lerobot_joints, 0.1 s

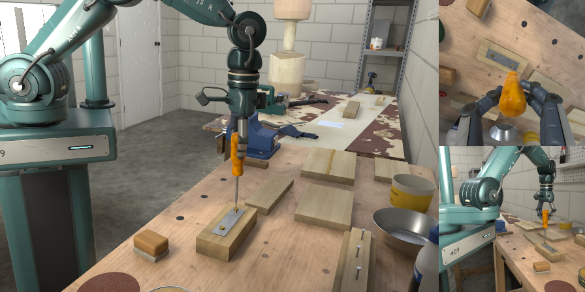R joints -19 -55 35 83 0 62 -89, 296 413 185, 0 0 -100, -96 28 0, 19, tips 0 -17 121, 10 17 122, -10 15 122. Torso joints 746. Camera 890 146 417, -88 33 -33, 34 94 3
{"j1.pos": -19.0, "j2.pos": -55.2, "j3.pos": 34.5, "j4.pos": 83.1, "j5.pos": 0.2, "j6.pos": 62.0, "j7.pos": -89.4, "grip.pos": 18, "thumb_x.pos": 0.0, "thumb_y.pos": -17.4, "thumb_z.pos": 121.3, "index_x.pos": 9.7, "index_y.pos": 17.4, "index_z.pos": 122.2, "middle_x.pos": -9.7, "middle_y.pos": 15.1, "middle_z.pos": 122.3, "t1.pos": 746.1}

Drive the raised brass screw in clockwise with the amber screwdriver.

{"j1.pos": -19.0, "j2.pos": -55.2, "j3.pos": 35.1, "j4.pos": 83.2, "j5.pos": 0.2, "j6.pos": 61.4, "j7.pos": -89.4, "grip.pos": 5, "thumb_x.pos": 0.0, "thumb_y.pos": 6.4, "thumb_z.pos": 109.5, "index_x.pos": 9.7, "index_y.pos": -5.3, "index_z.pos": 112.5, "middle_x.pos": -9.7, "middle_y.pos": -1.7, "middle_z.pos": 115.5, "t1.pos": 746.2}
